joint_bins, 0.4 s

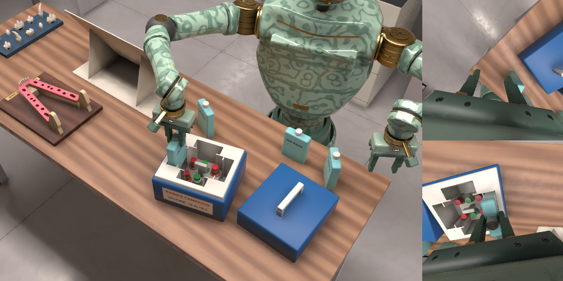R joints 118 45 -97 81 -119 116 -2, 589 -300 189, 0 1 -100, -3 -100 -1, 28. L joints 103 57 -74 111 143 -131 -63, 485 280 184, -1 -1 -100, 27 -96 0, 54. Torso joints 218. Base. Camera 1401 95 1215, -62 -22 -75, -34 94 0

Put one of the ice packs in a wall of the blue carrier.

109 131 131 134 126 109 141 41 128 128 128 128 128 128 128 126 128 128 128 128
